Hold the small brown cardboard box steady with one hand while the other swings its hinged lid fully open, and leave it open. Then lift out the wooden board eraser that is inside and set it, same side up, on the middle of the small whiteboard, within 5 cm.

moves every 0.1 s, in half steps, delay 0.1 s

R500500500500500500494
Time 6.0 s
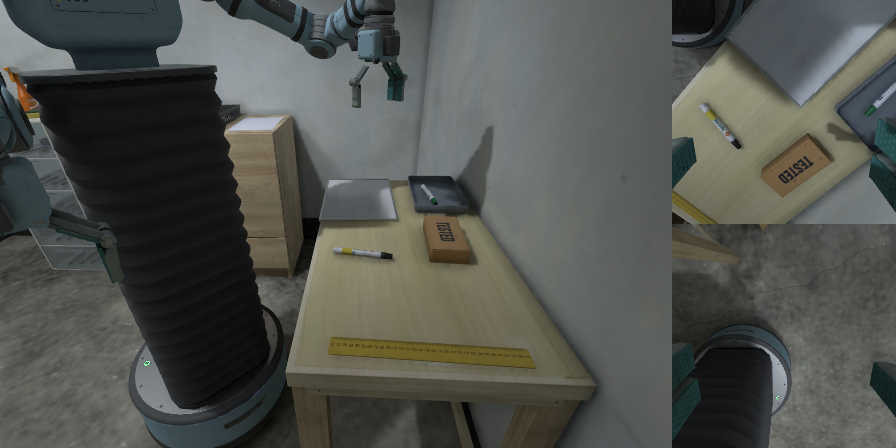C529 R419558314500600500425500434120e382519357 L523530444500600500575500566120e491493491

R506496501502502496500 L500500497499500498500
R514490502507504489483 L502502493498498497500
R526484505511506481500 L506506488495496494500
R538478506515508473481 L508510484493494491497
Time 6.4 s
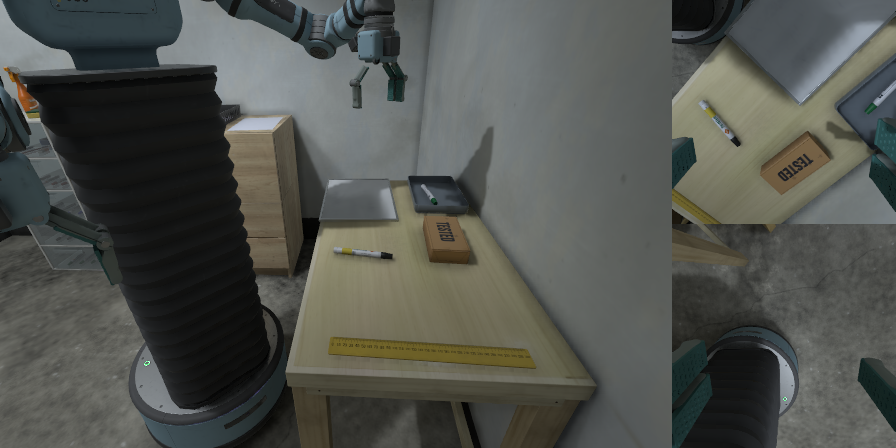C529 R422557314505600503424506436101e381518356 L523530444501600499575500566120e491494490

R543474510517510469500 L512512480493492488500
R544470511520510467480 L514516476492490486500
R544470514520510467500 L515518471488490484500
R542470515521512466481 L518520468486488483497
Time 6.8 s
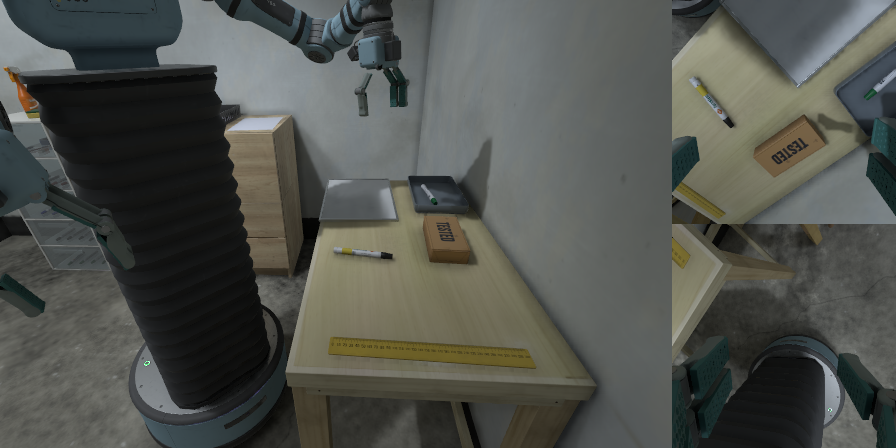C529 R431551317527595514423530443074e379517352 L526533439510599493570497571117e489496490

R538472519520512467500 L520520467487488480500
R538470523521510466481 L520522464487488480500
R537470525521510466500 L520522464485488481500
R535470526521512466486 L519522465485486481500
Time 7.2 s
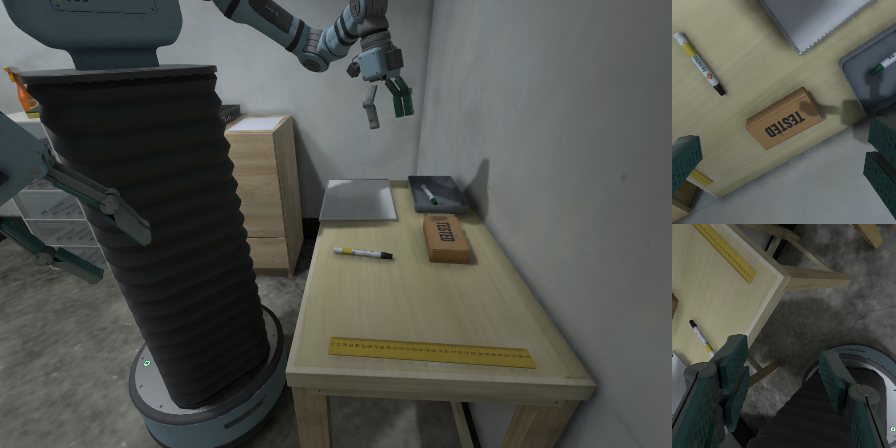C529 R439545321549584524429554455048e376517351 L530538432524596486564495577114e487501488

R533470530519512465500 L518520468487488480500
R530470532519510465500 L515518471488488481500
R530468535519510465500 L515516473489490483500
R528468536521510466500 L513514477492492486500
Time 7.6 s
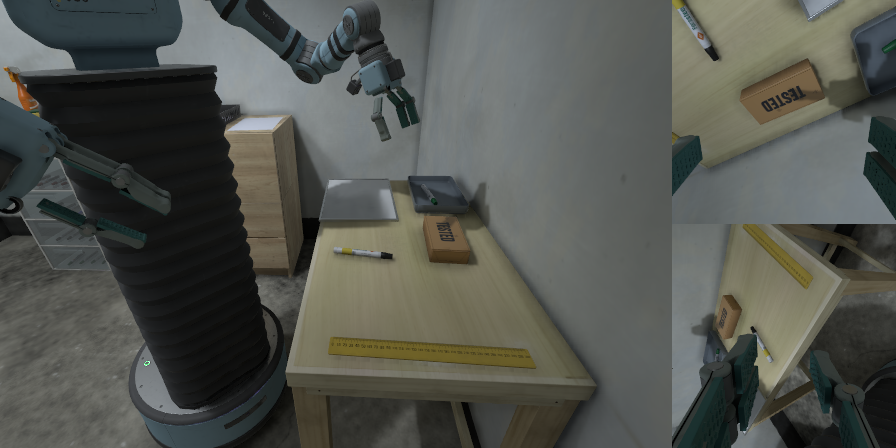C529 R446539327569566530441575469040e371521353 L534542425537591481556495583114e483508485

R523474533518508471500 L509510483493494491500
R517482528514508476500 L506508488494496492500
R509488518509504485500 L505504494495496494500
L500502497498498497500
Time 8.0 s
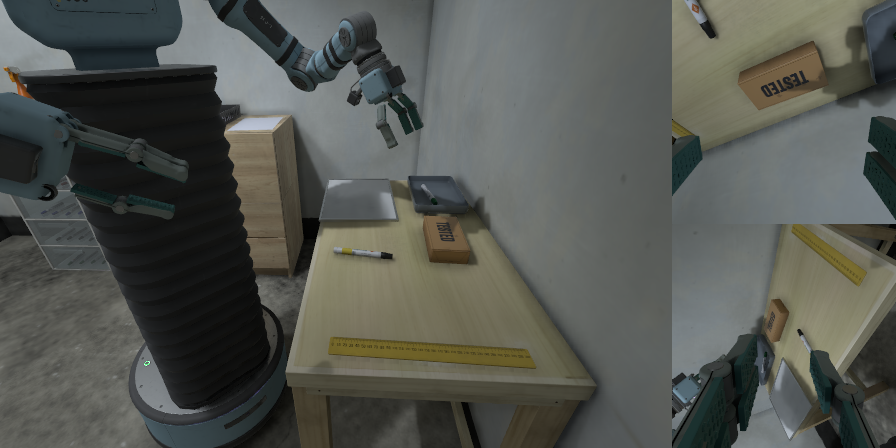C529 R450534333581549531455587482040e367525358 L536544422544587478552495585114e480512483

hold
R500500500 L500500500
hold
R500504500 L500502500
R500514500e498514501 L500512500e500514497
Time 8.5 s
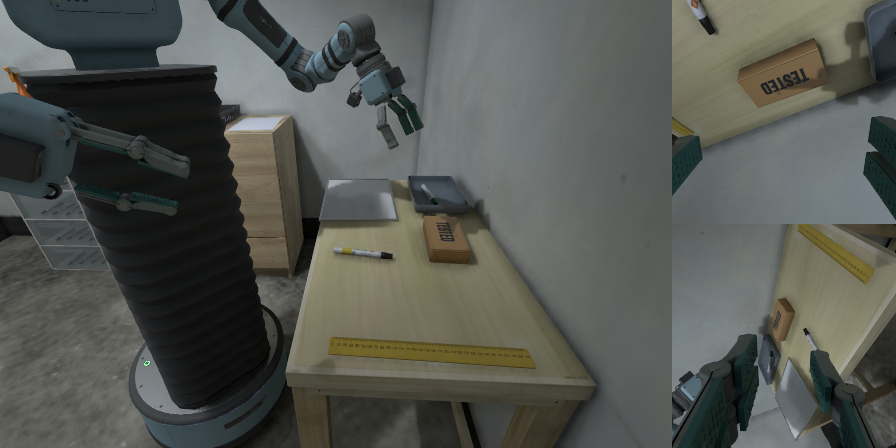C529 R450533334582547532456588483040e366525359 L536544422545587478551495586114e479513483

R498526501e498530501 L500526500e502530499
R498540501e498544501 L500540500e500542500
R500550500e498546501 L500550500e497548500
R502550499e498546501 L500552500e497548500
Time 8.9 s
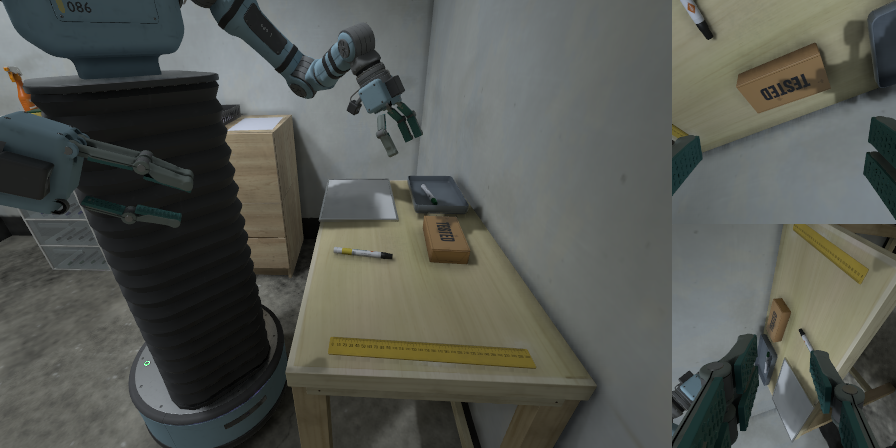C529 R450539334582547532456588483040e366531359 L536550422545587478551495586114e479518482

R500548500e498546501 L498548501e497546500
R500544500e498546501 L498544501e500546500
R500544500e498544501 L500544500e500544500
R500544500e498544501 L500544500e499544498
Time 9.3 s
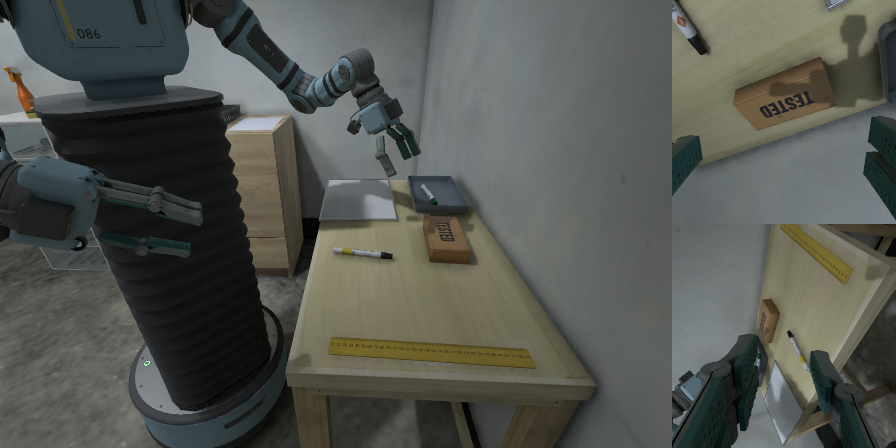C529 R450550334582547532456588483040e366540359 L536560422545587478551495586114e479528482

R500542500e498544501 L500542500e500544500
R500538500e499544498 L500538500e502542499
R499542498e499544498 L500540500e502544499
R499544498e498544501 L500544500e500544500
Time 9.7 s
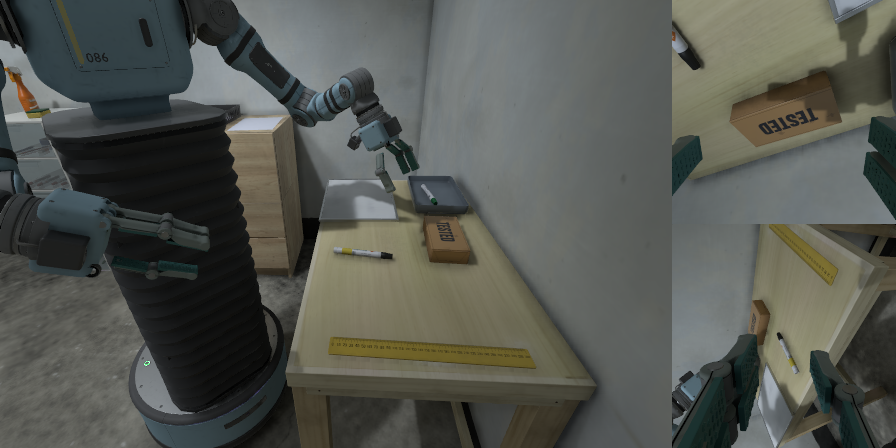C529 R450559334582547532456588483040e366549359 L536570422545587478551495586114e479537482

R500542500e498544501 L500544500e500544500
R500540500e498544501 L500540500e500542500
R500534500e499542498 L498532501e503540500
R500522500e500534497 L498522501e504530499
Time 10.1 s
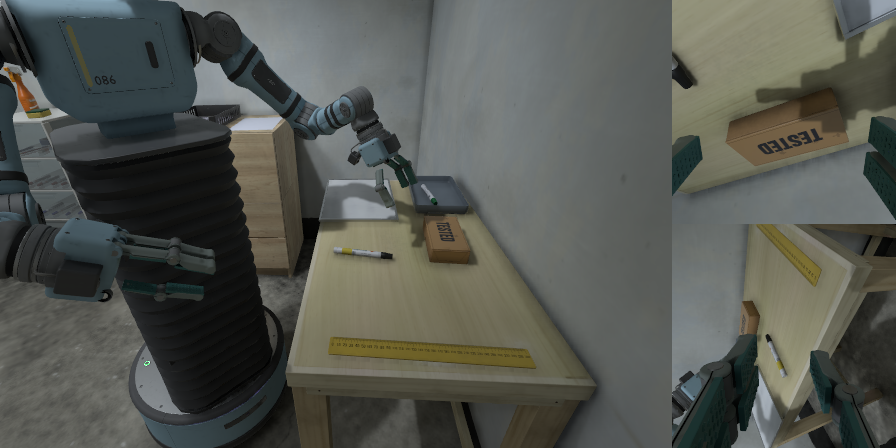C529 R450568334582547532456588483040e366559359 L536579422545587478551495586114e479547482

R500510500 L500510500
hold
hold
hold
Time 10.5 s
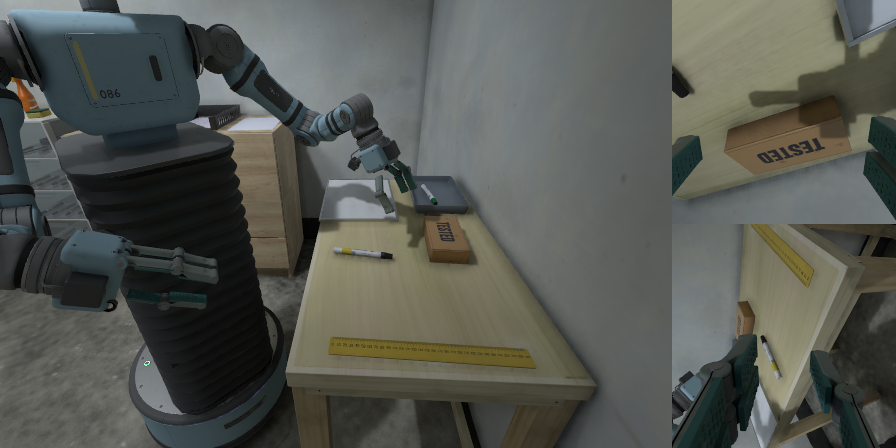C529 R451571334582547532456588483040e366563359 L537581422545587478551495586114e479550483

hold
L517506492499496496500
L539510485497492490500
L564516475494486482500
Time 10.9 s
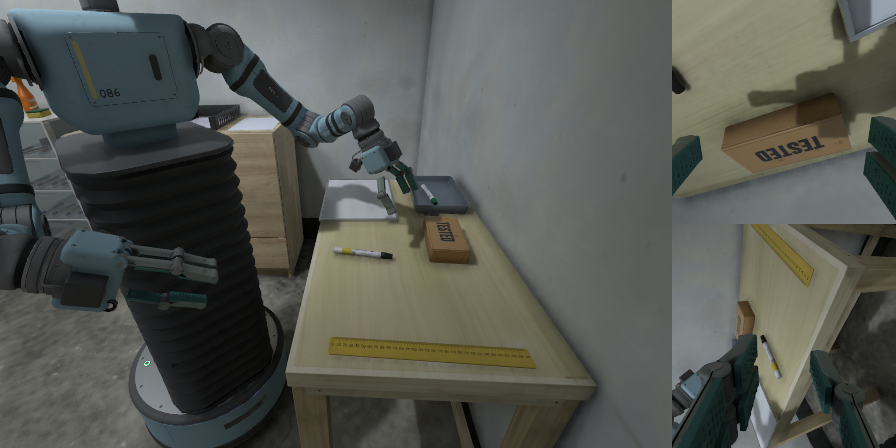C529 R450571334582547532456588483040e366563359 L539582421547586478550495587114e479551481

L583520470494482476500
L594522465492478473500
L594520465491478472500
L595520466492476471500
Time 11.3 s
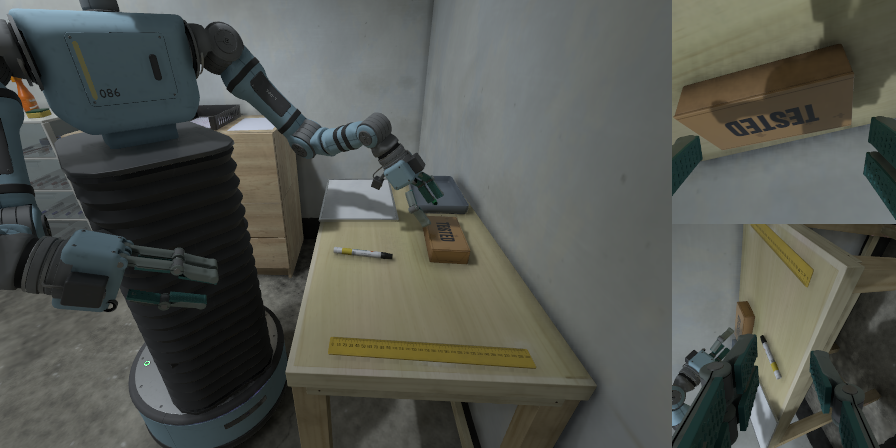C529 R450571334582548532456588483040e366563359 L557587415562577481537493593114e479555468

L591520467492478471500
L573520471493482475500
L556522477495486481500
L527526489
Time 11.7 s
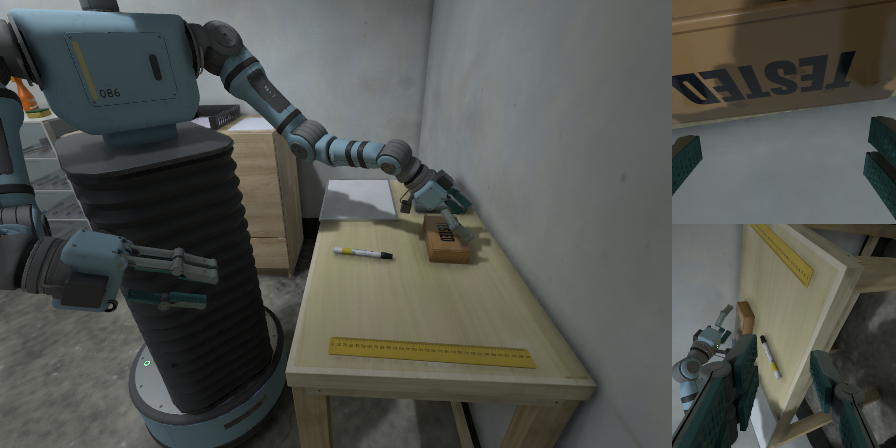C529 R450571334582548532456588483040e366563359 L576592408577563489521492597114e482550447

L505532496
L491522502500496497500
L483508508499492498500
L476506511500482500497
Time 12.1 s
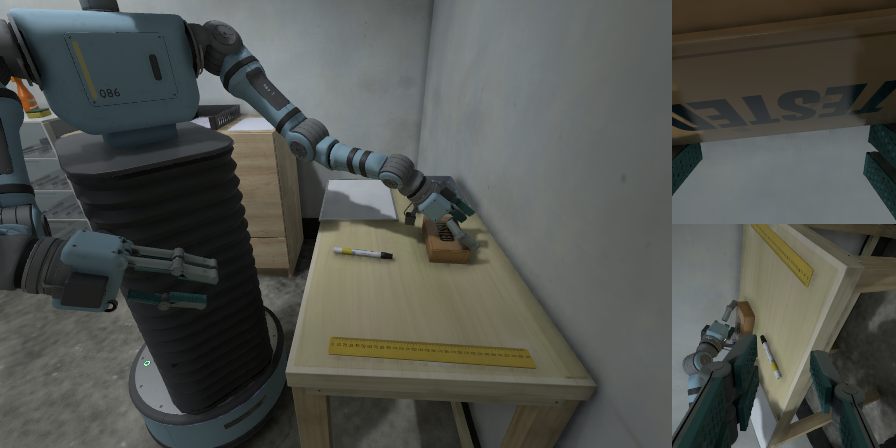C529 R450571334582547532456588483040e366563359 L576596408578561491518492598114e482550445

L471506515500474500508
L468506517500468500500
L468506515498468501500
L473506511498472501500
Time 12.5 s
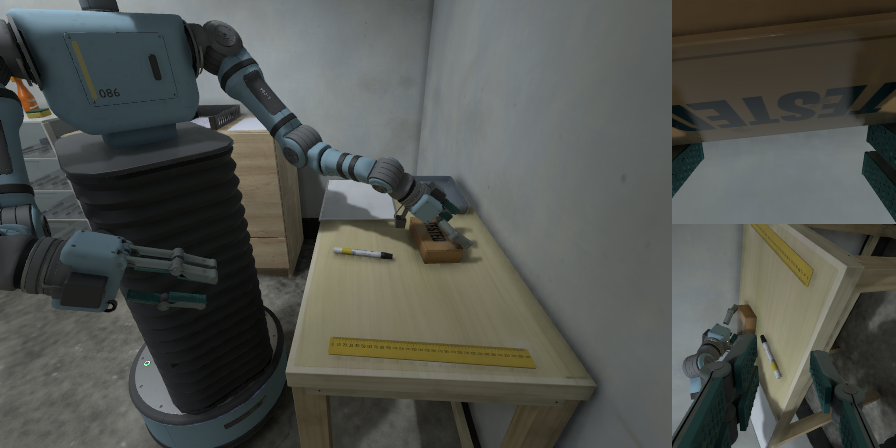C529 R450571334582547532456588483040e366563359 L570596411579561505501491600112e477553444

L479502509498478501500
L489488506
L495470504497494502500
L497464510488490507500
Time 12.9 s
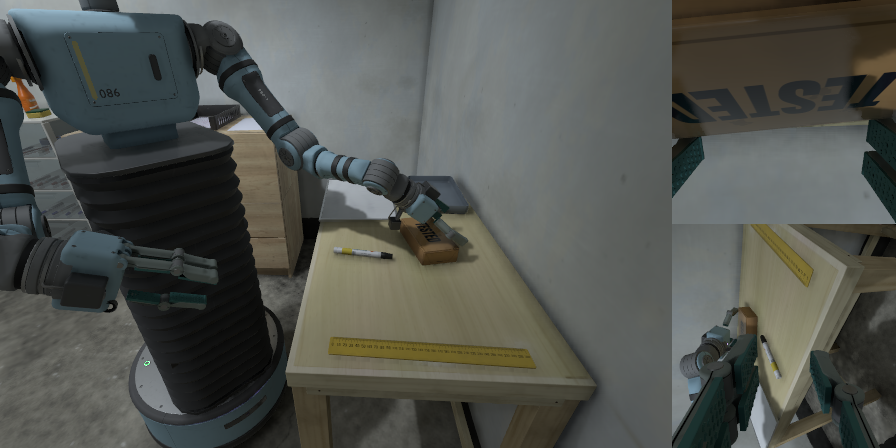C529 R450571334582547532456588483040e366563359 L566594412577562514489492599112e475554442

L492470516478482514500
L487478523469476522500
L482482526461470528500
L481486530456468532500
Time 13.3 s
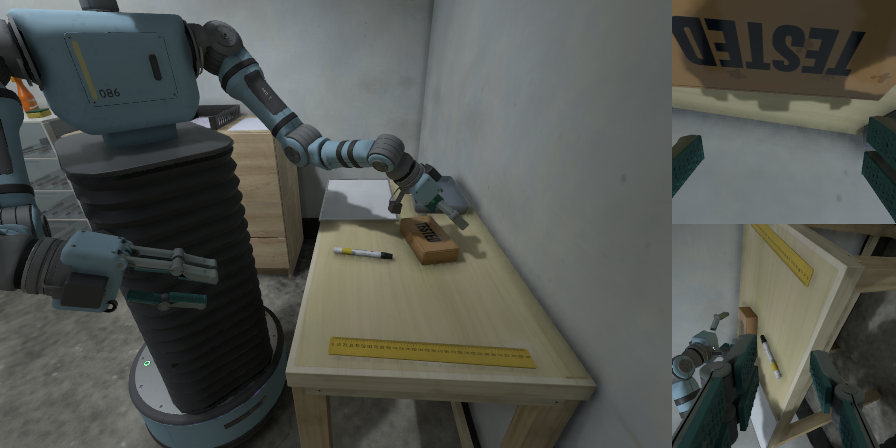C529 R450571334582547532456588483040e366563359 L564588415568572512476507597112e478553446

L481488530455466533500
L481488530455466533500
L481488530457468533497
L481490528457468533500
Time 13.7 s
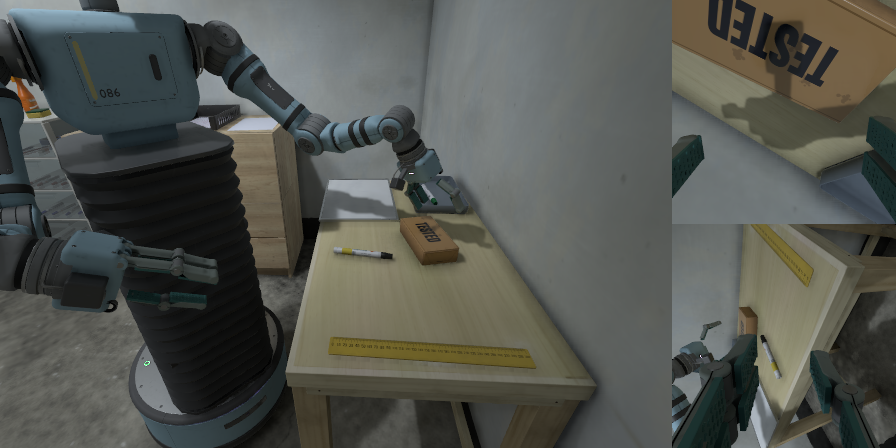C529 R450571334582547532456588483040e366563359 L560586422549587499449529581112e485549456

L481492528455468533500
L479494529455468533500
L481494530455468533500
L481494530455468533500
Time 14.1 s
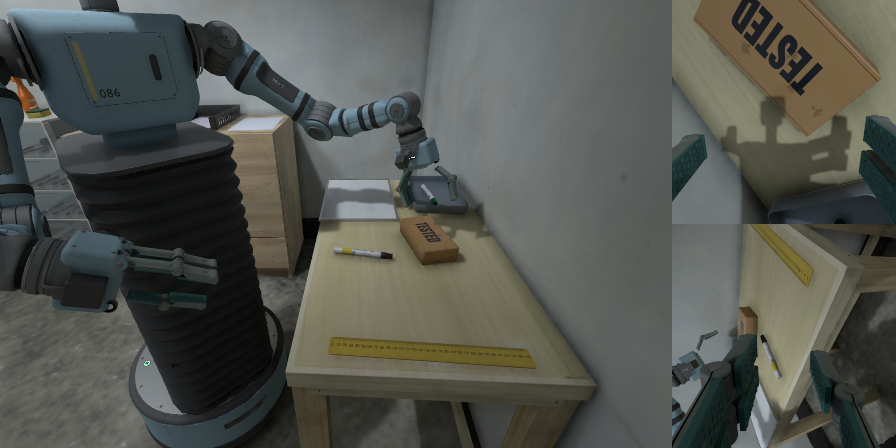C529 R450571334582547532456588483040e366563359 L556584427531593479426537556109e489543470

L481494530455468533500
L479496529455468533500
L481498528455468533500
L481498528455468533500
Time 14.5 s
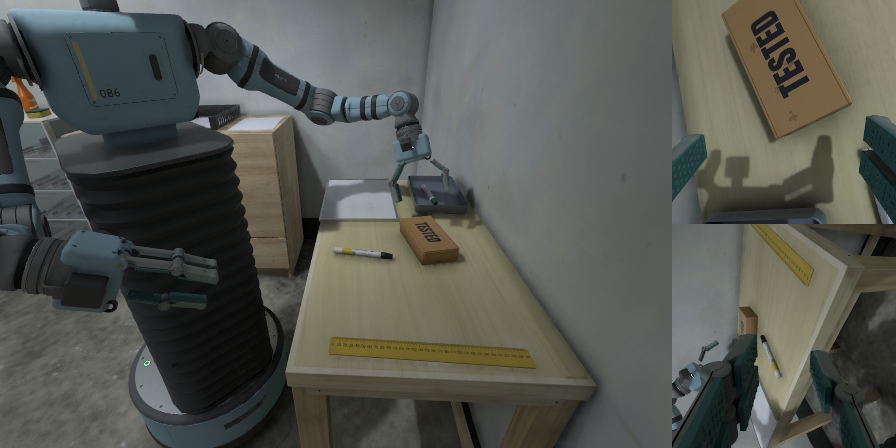C529 R450571334582547532456588483040e366563359 L552584433518588455408531524109e489537487

L482498529455468533500
L482500529455468530500
L484502528457468529500
L487502523466474524500
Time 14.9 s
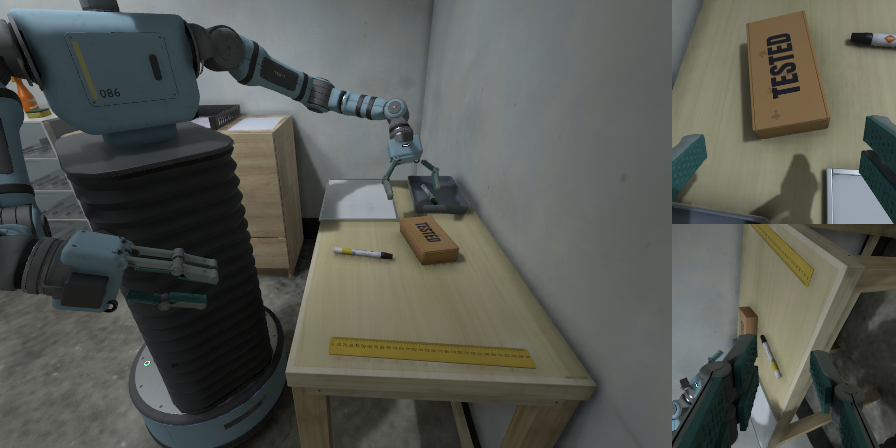C529 R450571334582547532456588483040e366563359 L548584439513573433401513494109e486530499

L492502516475482517500
L495502509487492510500
L497500502495498504500
hold
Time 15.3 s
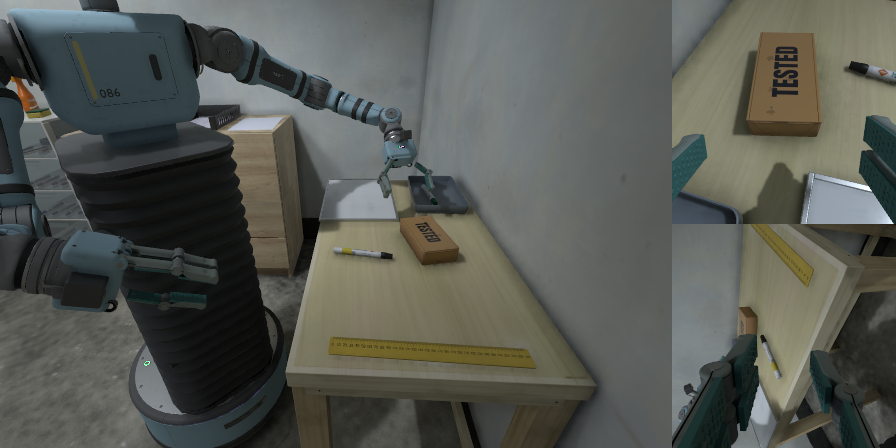C529 R450571334582547532456588483040e366563359 L546584442514563424402500482109e484529503

L500500500
hold
hold
L502518493500502500496
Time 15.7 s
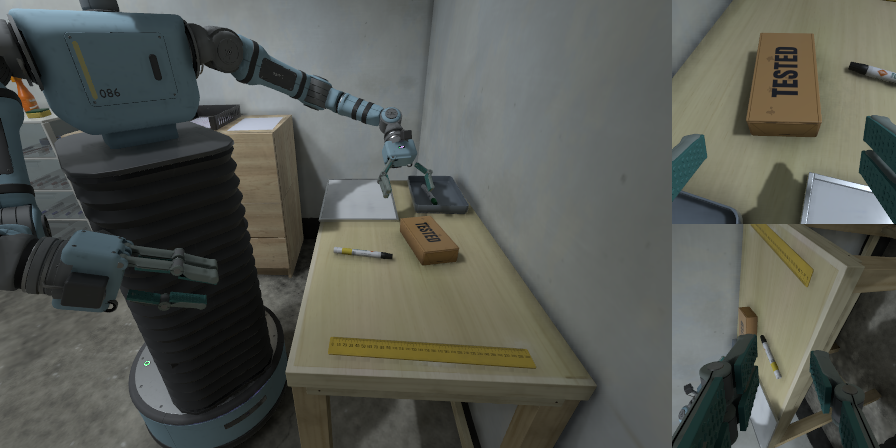C529 R450571334582547532456588483040e366563359 L546584442514563423402500482109e484529503

L505536486500502500491
L506552478500504500500
R500500500 L506558472502504499497
L505548468
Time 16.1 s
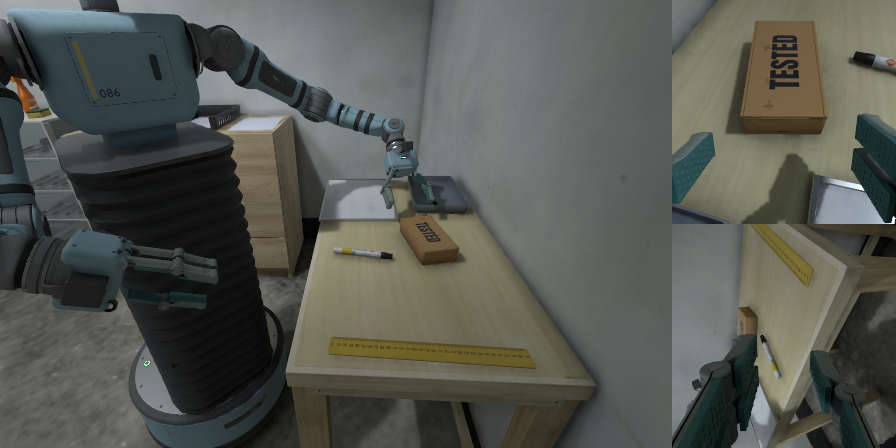C529 R450571334582548532456588483040e366563359 L547594438512562423401500485097e484539493

L505532471503500500500
L502516483
hold
hold
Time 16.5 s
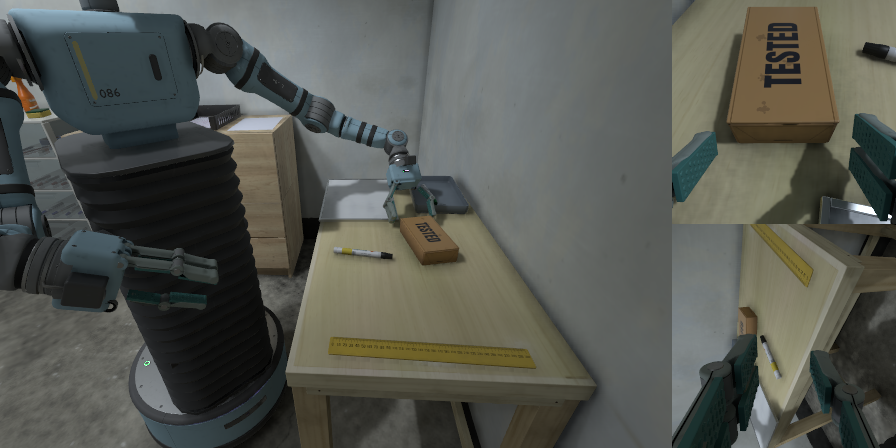C529 R450571334582547532456588483040e366563359 L548598433511563423401500486097e485542486

hold
L500500500
L500500497
L501502492
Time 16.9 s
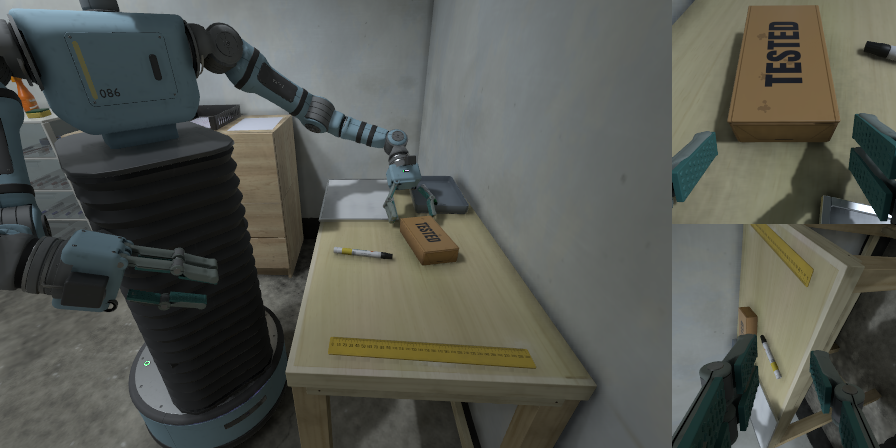C529 R450571334582547532456588483040e366563359 L548598433511563423401500485097e485542487

L503504485499500498497
L502504480
L502506480
hold
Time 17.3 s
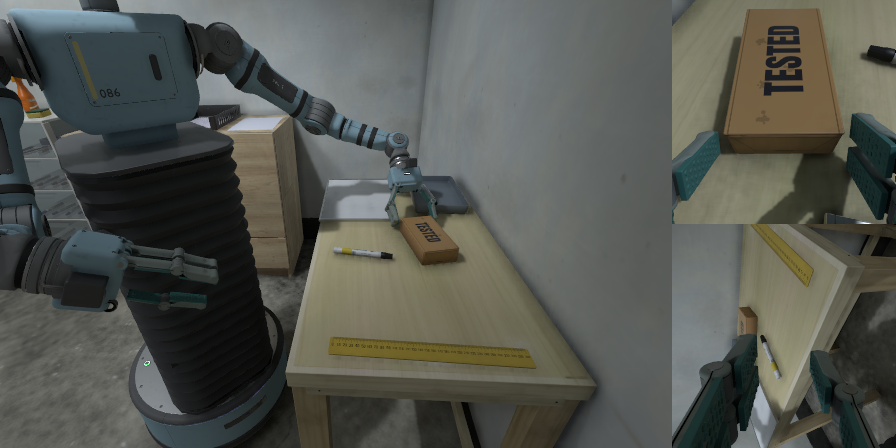C529 R450571334582547532456588483040e366563359 L549599430512563423401500485094e486543484

hold
hold
L500500500500500500481
hold
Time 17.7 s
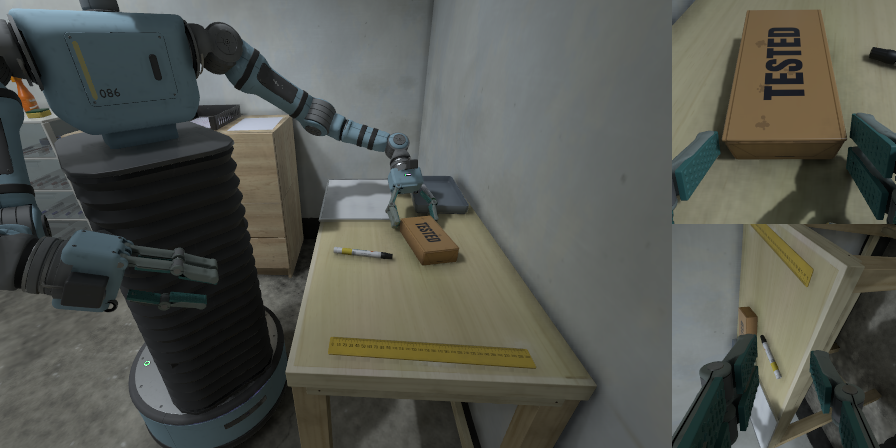C529 R450571334582547532456588483040e366563359 L549599429512563423401501485087e486543483

hold
hold
hold
L500500500500500500493
L500500500500500500504
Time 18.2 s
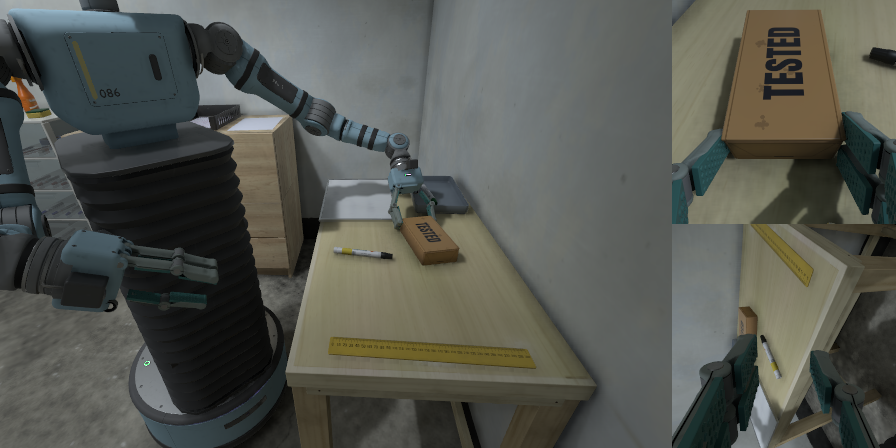C529 R450571334582547532456588483040e366563359 L549599429512563423401501485081e486543483

hold
hold
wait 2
L500486500
L500470500498500501500
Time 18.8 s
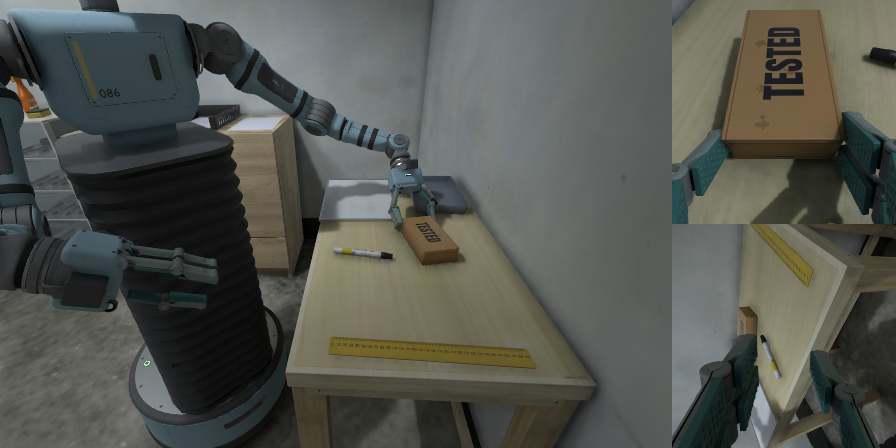C529 R450571334582547532456588483040e366563359 L549599429512563423401501485081e486543483

L496454498
L491448492497502500500
L475452471497506500500
L455466449496508501500
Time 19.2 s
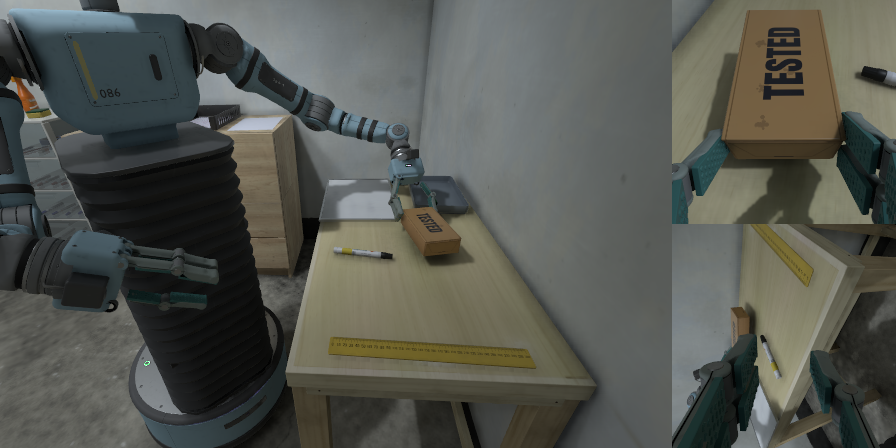C529 R450571334582547532456588483040e366563359 L548591429512563423401500485081e485541489

L442482431496508501500
L433492423496510501500
L430496420498510501500
L433496420498510501500
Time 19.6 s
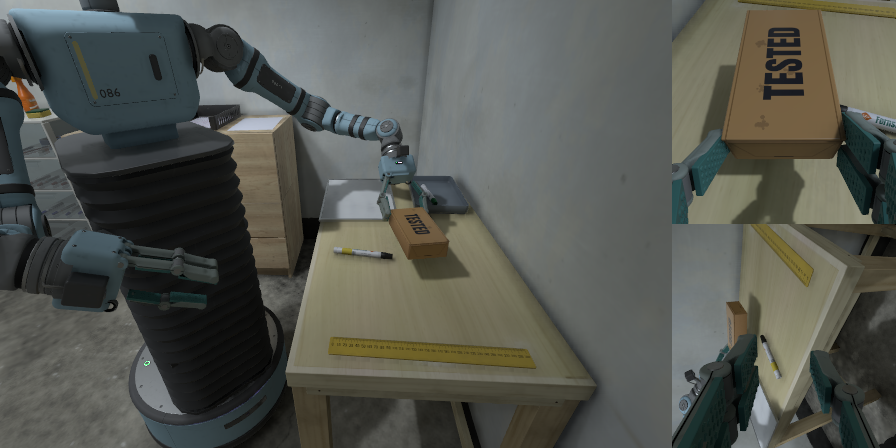C529 R450571334582547532456588483040e366563359 L537587416508562422400500490081e482543492

L433496420497510500500
L434498422496510501500
L433498420497510502500
L432496419498510501500
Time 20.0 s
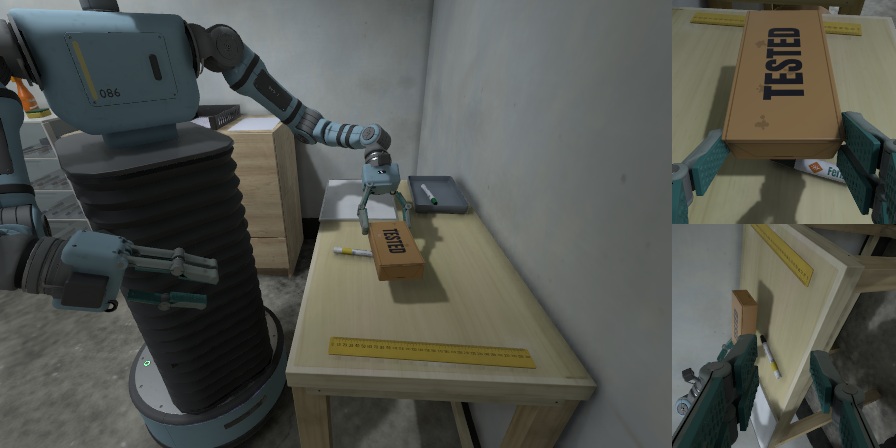C529 R450571334582548532456588483040e366563359 L524587399503562422400500497081e478551485

L432496419498510501500
L432496419498510501500
L433496420498508501500
L433496420498508501500
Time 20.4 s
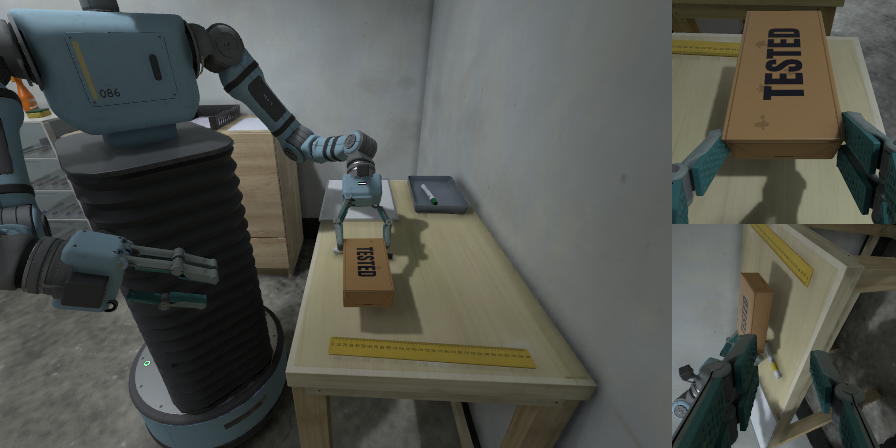C529 R450571334582548532456588483040e366563359 L510587382498562422400500503081e471560471

L433496420497510500500
L434498422497510500500
L434498422498508501500
L438496427498508501500
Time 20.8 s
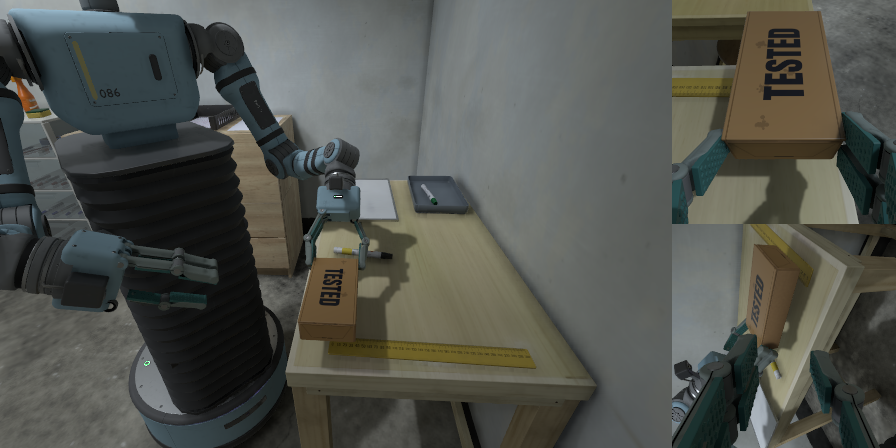C529 R450571334582548532456588483040e366563359 L496586365493562422400500509081e461565454

L444496437498508501500
R502502503 L453496446498508501500
R514510512502500499500 L464498460
R529520521 L475498471
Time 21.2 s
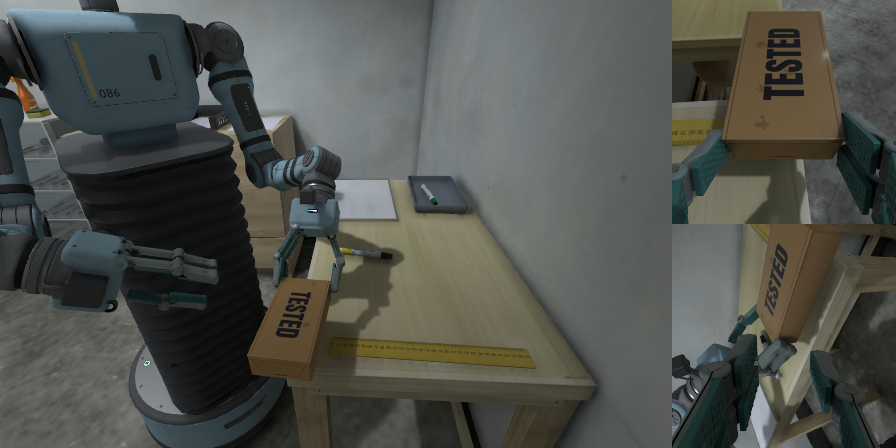C529 R451571334582547532456588483040e367563360 L483586350488562422401500515081e451565438

R541526524 L486500485498502501500
R548526519499502498500
R545520508
R536514500
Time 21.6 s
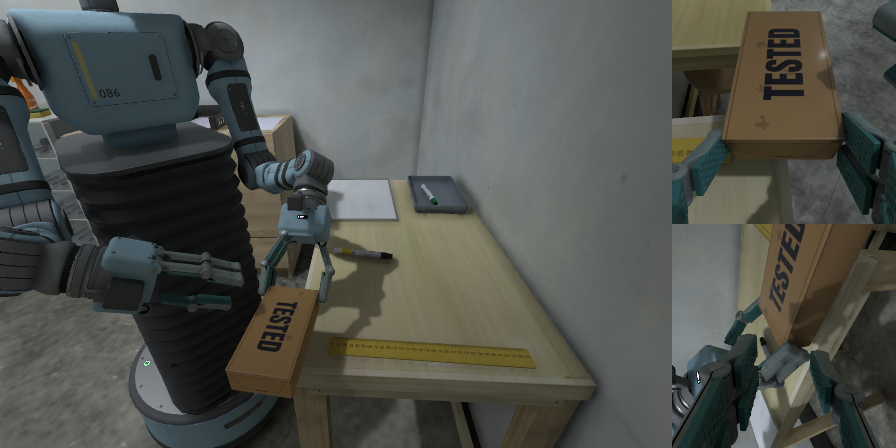C529 R459576338582546532457589483040e373563364 L481586347487562422401499516081e450565436

R520508497
hold
L500498500
hold
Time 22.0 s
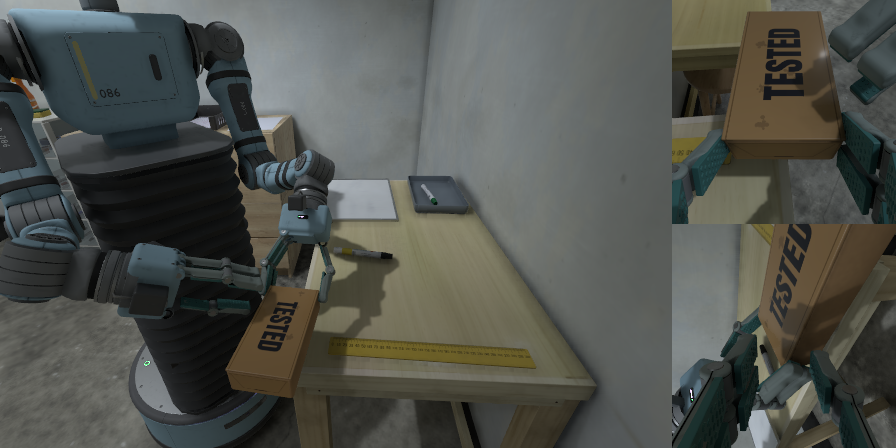C529 R464578338583546532457589483040e377562364 L481586347487562422401499516081e450565436

R500500500
R507500499
R512500499501500502500
R514500499500500503500
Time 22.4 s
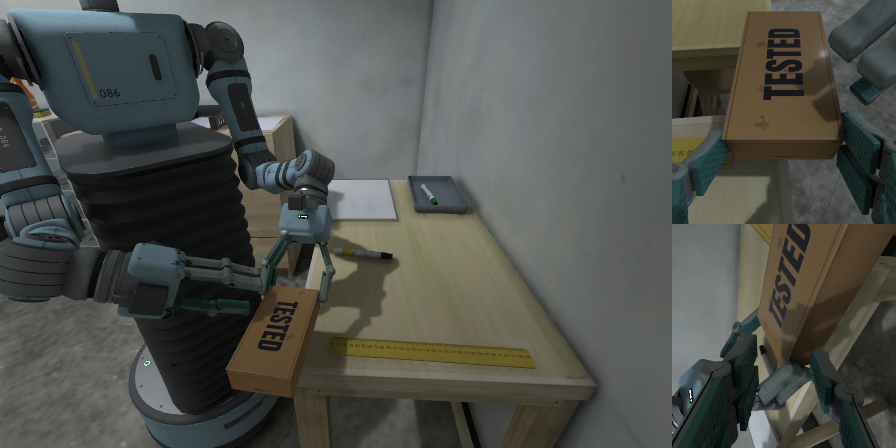C529 R464578338583546532457589483040e377562364 L481586347487562422401499516081e450565436

R514500499
R513498497
R512498499
R509494498
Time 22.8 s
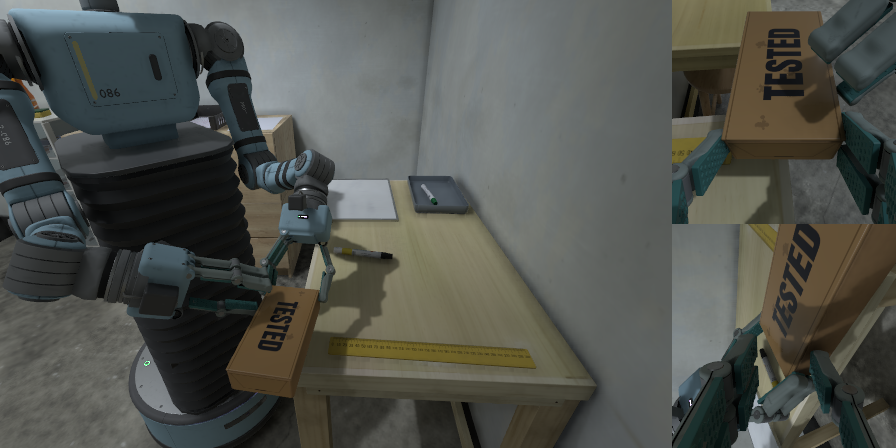C529 R467578338582547532456588483040e380560364 L481586347487562422401499516081e450565436

R507490499
R506486501
R506484501
R504482499
